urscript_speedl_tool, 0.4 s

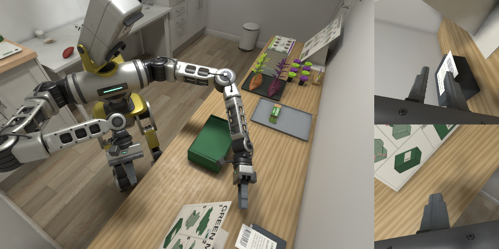R -181 618 292, 23 76 -60, -94 0 -35, 0. L 190 646 216, -11 24 -96, 3 97 24, 26. Base. Camera 1552, 1 75 66, 100 -1 0

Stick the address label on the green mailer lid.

speedl(in_tool([0.000, 0.000, 0.000, 0.00, 0.00, 0.00]), a=5) # right
rq_move(255) # right
speedl(in_tool([0.001, 0.087, 0.084, 0.00, 0.00, 0.00]), a=5) # left
rq_move(194) # left
set_base([0.000, 0.000, 0.000])
